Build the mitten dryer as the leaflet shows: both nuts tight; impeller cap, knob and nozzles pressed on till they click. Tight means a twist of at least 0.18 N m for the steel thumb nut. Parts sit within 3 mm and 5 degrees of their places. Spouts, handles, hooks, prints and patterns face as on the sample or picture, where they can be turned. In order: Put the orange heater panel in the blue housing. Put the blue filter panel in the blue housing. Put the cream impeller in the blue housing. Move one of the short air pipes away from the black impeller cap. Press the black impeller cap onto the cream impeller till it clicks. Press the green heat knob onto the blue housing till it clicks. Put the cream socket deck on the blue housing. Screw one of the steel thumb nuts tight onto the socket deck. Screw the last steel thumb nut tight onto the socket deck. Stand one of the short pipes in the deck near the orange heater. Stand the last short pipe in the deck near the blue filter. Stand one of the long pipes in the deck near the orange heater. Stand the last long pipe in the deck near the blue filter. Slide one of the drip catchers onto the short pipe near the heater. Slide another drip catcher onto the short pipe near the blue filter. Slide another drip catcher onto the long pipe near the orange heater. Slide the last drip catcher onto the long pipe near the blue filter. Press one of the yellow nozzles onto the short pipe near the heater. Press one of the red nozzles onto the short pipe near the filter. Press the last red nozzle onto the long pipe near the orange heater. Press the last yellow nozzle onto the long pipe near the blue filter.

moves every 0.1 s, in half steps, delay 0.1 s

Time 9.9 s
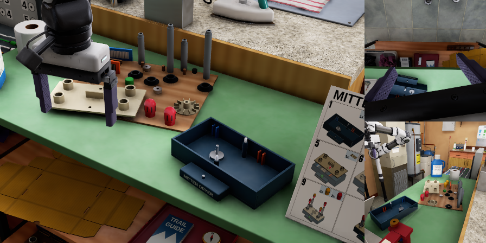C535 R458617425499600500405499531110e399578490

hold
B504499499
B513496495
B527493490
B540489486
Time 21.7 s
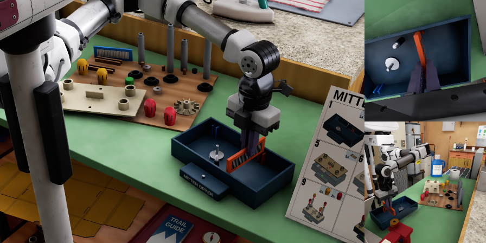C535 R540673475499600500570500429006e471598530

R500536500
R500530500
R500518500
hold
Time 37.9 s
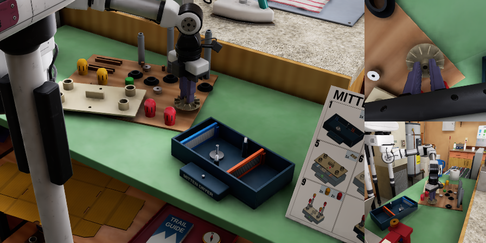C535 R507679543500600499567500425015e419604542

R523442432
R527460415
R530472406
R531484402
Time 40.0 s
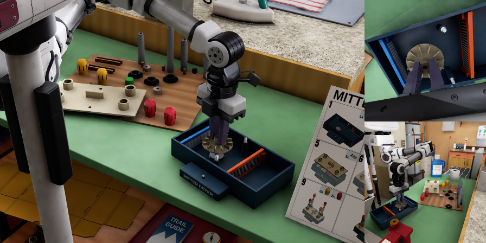C535 R524675490499600500567500425015e451596537

R500532500
R500526500
R500516500
hold
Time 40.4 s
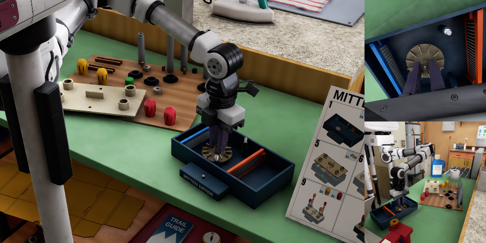C535 R524682490499600500567500425015e452599538

hold
R500500500500500500520
hold
hold
hold
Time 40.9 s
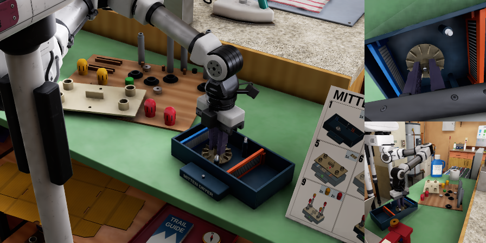C535 R524682490499600500567500425019e452599538

hold
hold
R500498500
R500486500
R499472507
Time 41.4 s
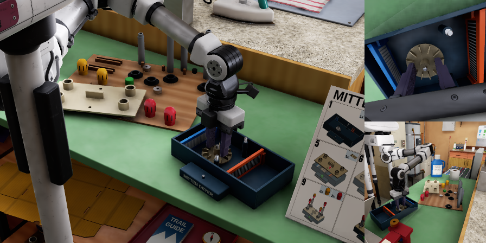C535 R524682490499600500567500425035e452599538

R495460530500506500500
R489454557500512500500
R487458582500522500500
R485466599500530500500e436502512
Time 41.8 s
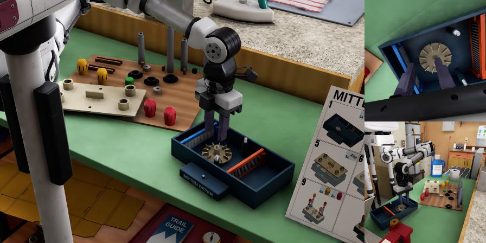C535 R523673497499600500562500422035e447596538

R482474605500534500500
R480478608500536500500
R480480608500538500500
R482480607500538500500
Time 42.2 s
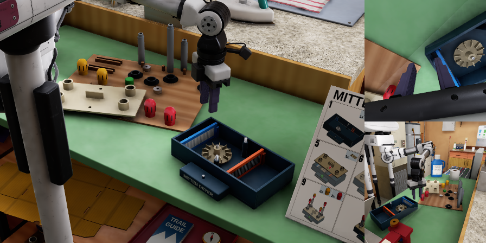C535 R519668519500600499541499409035e434596541

R482480607503536500500
R481480609503536500500
R480480608500536500500
R481480606500538500500
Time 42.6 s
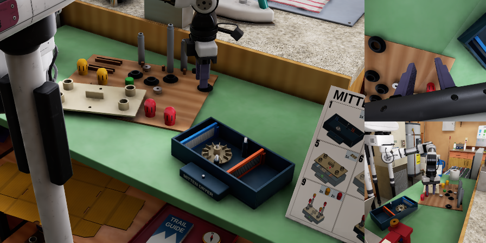C535 R515663541500600499516499401035e426598541

R481480606500538500500
R482480607501536501500
R480482608501536501500
R481482606501538499500
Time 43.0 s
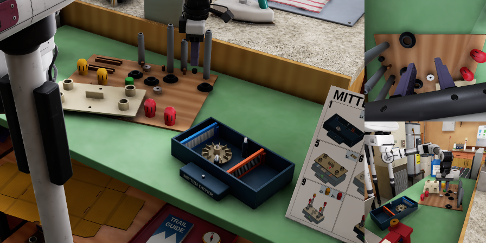C535 R512659564500600499490499401035e424600542

R481482606501538499500
R482484607501536501500
R482490605501530501500
R483498595500524500500
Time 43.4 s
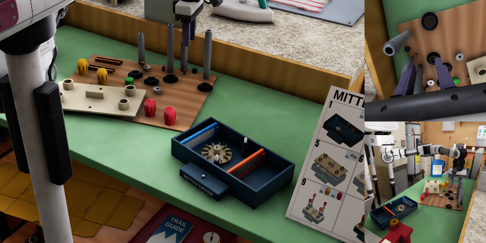C535 R508655586501600499464499407035e428602542

R486508570501516501500
R494514543
R498512520
hold
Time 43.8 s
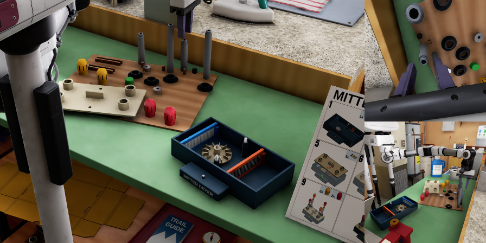C535 R506657599501600499456499410035e435604542

hold
hold
R501510501
R501522501
R500536500
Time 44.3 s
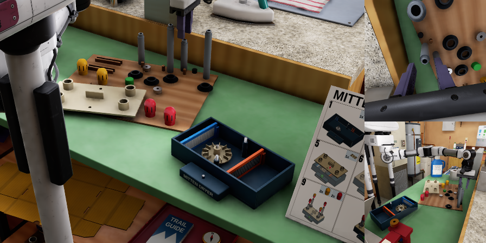C535 R506658599501600499456500410035e436605542

R500544500
R500540500
R501530499
R500514500
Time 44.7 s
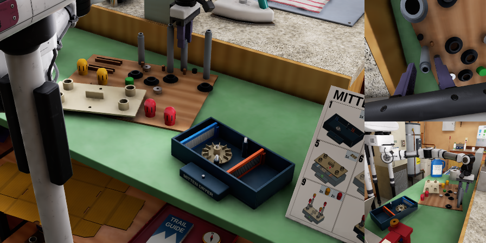C535 R506666599501600499456500410035e435609543

hold
hold
R500500500
R500500500500500500465
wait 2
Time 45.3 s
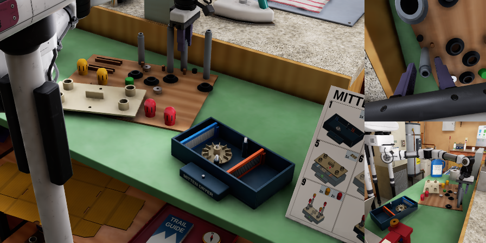C535 R506668599501600499456500410035e435610543

hold
hold
hold
R500498500
R500484500
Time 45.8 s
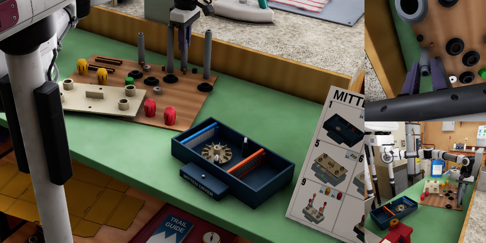C535 R506668599501600499456500410020e435610543

R501466496
R500448476500502500500
R500442449500504500500
R499456419500506500500
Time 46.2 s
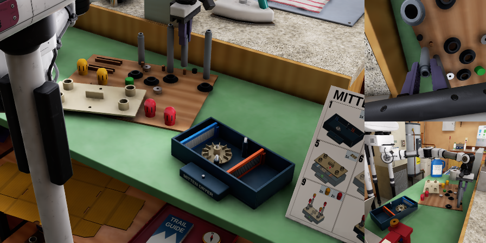C535 R506662597501600499455500410020e434606542

R501480397500506500500
R500504388499508499500
R501518397497506500500
R500526425497504500500
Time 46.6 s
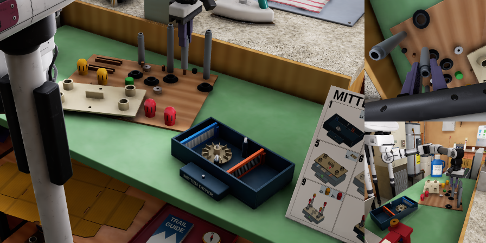C535 R506656578501600501451501413020e422601542

R502528456
R502522480
hold
hold
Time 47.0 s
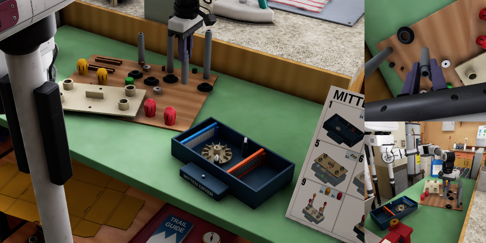C535 R505662567500600500450500414020e419602542

hold
R500512500
R500524500
R500530500
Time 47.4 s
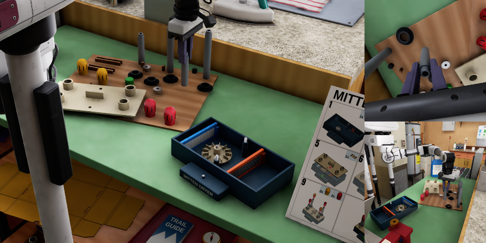C535 R505663567500600499450499413020e419603542

R500524500
R500520500
R500516500
R500510500
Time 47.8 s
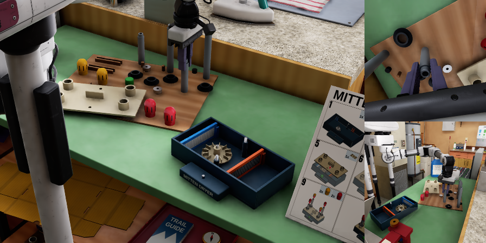C535 R505668567500600499450500413020e419605542

hold
hold
R500508500500500500512
hold
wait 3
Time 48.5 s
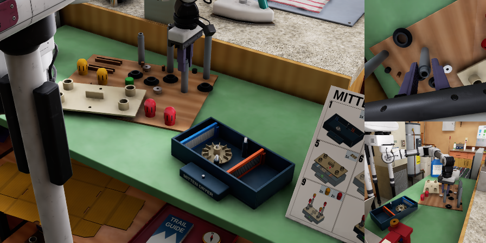C535 R505669567500600500450500413031e419605542

hold
R500490500
R500478500
R500458503
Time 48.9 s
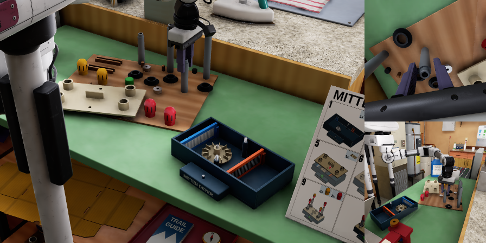C535 R506668567500600500450500413032e419606542

R502438510
R509428529
R518430556
R526440576500502500500
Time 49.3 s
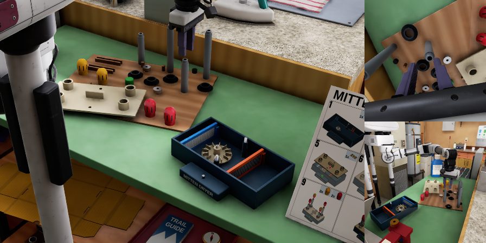C535 R507655571500600500450500414032e420600541

R528450586
R528480586500502500500
R525522581501502501500
R519566563501502501500
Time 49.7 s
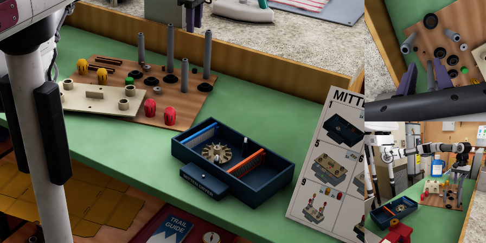C535 R512647588501600499449499414032e434598541

R512592538
R505602518501502499500
R502602507501504499500
R501586501
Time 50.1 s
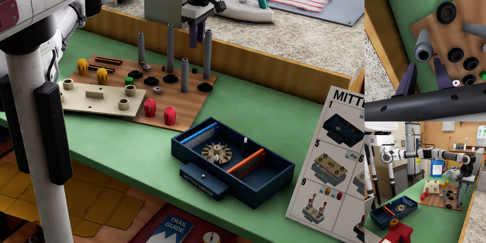C535 R515666596501600499447500415032e442608542

R501562499
R500536500
hold
hold
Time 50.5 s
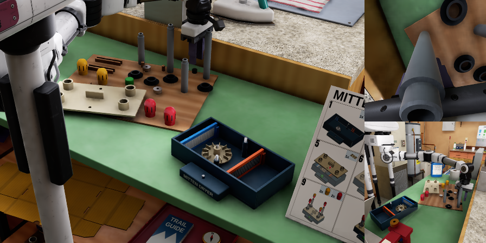C535 R515677596501600499447500415032e442614542

hold
hold
R500500500
R500504500500508500494
R497508500500520500500
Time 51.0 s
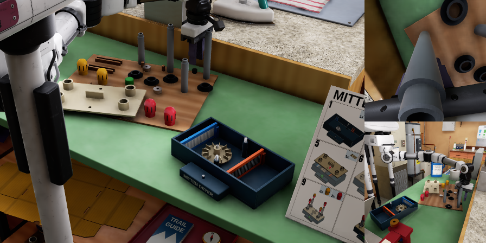C535 R515677596501600499447500416032e442615542

R496510502500530500500
R495512503500534500500
R495516503500530500500
R496524502500522500500
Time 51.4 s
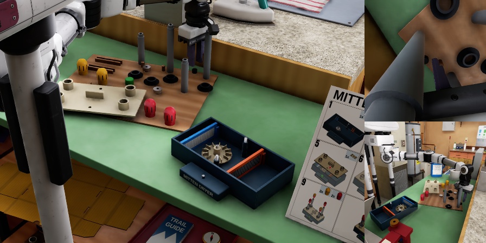C535 R514679596501600499430500429026e441616542

R499528501500512500500
R499530501
R499524501500502500500
hold
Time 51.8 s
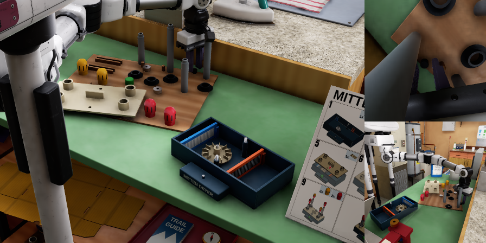C535 R514685596501600499425500434026e441618542

R501504499
R501500499
hold
R500500500500500500474
hold
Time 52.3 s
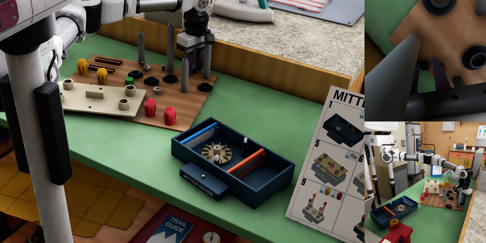C535 R514686596501600499424500435026e441619542

hold
hold
hold
hold
R500492500
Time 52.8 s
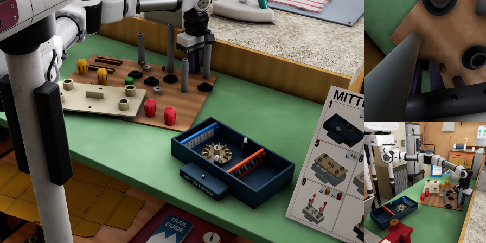C535 R514686596501600499424500435014e441619542

R500476500
R499452501
R499426501
R500406500
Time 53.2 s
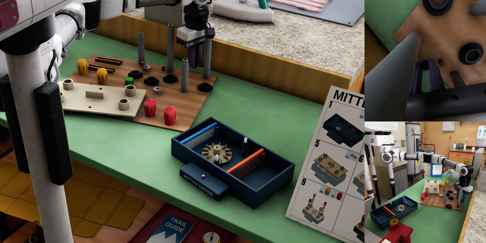C535 R514679596501600499424501435014e441617542

R500392500
R501388493500498500500
R502388480
R504404456
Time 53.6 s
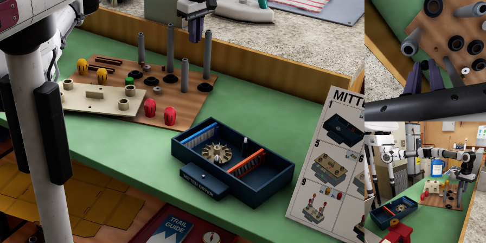C535 R514657595502600499425501434014e441606542

R508424430
R511456406
R513484394
R513510389
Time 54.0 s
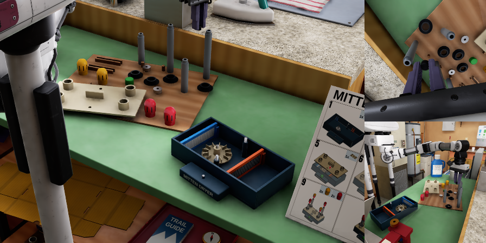C535 R515644579501600500425501434014e435597541

R513524389
R512530387
R512532387e489510504
R513532389
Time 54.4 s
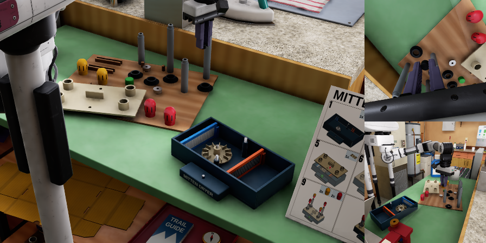C535 R517648556500600500425500434014e429595541

R513532389
R513530389
R513530389500498500500
R512530390
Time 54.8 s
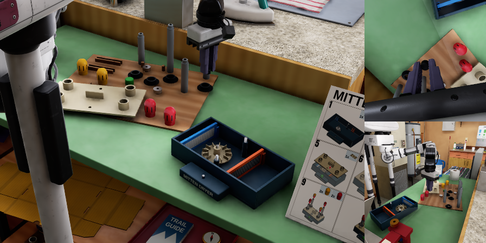C535 R520655533500600500425500434014e429597541

R512530390
R512532390497500500500
R510532389
R512536393
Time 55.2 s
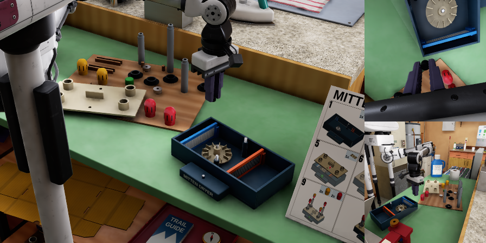C535 R522661511500600500426500433014e436597541

R509540399
R508540419
R505536446
R503526473
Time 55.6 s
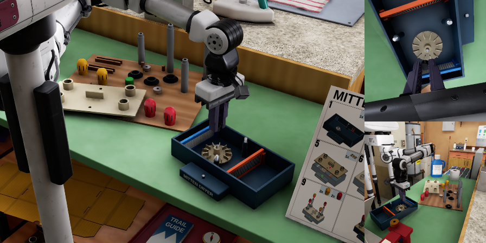C535 R524669492499600500426500433014e447599539

R501514490
hold
R500500500
hold
R500506500
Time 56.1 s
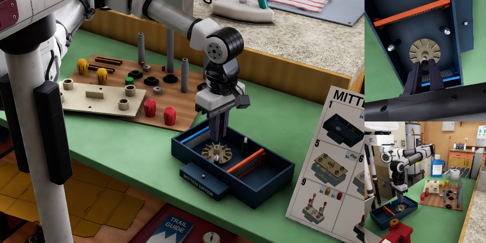C535 R524672490500600500426499433014e449601539

R500518500
R500528500
R501528501
R500526500
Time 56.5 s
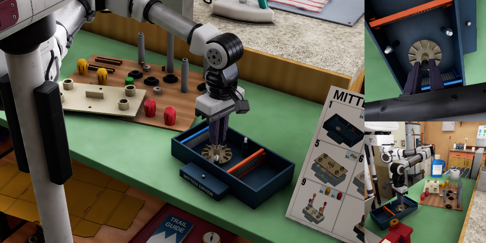C535 R524676490499600500426499433014e450602539

R500524500
R500524500
R500526500
R500530500
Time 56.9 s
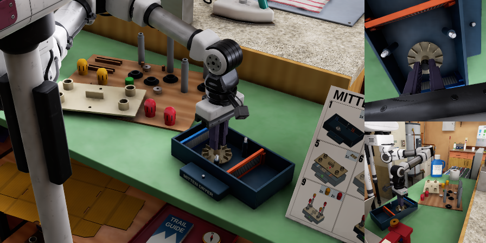C535 R524679490500600500426500433014e451604539

hold
hold
hold
hold
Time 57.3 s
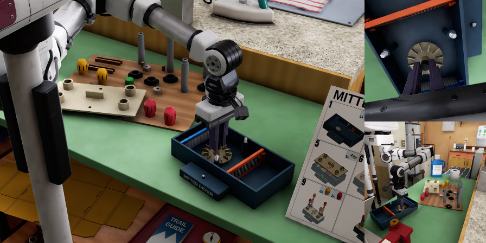C535 R524679490500600500426500433014e451604539

R499512501
R499500501
R499498501
hold
R500496500
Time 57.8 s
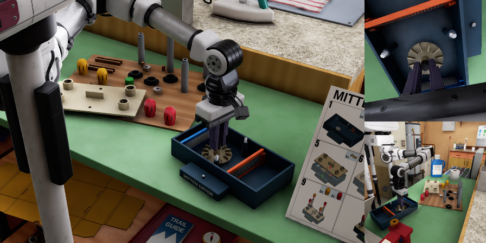C535 R524679490500600500426500433014e451604539

hold
R500496500500500500526
hold
hold
R499498501
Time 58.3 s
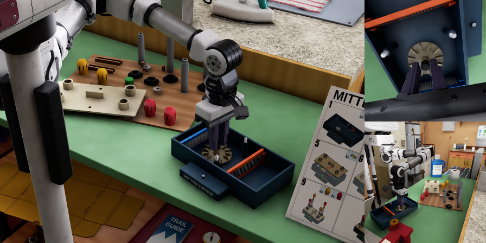C535 R524679490500600500426500433027e450604539

hold
hold
R500498500
R500484500
R496470504500498500500
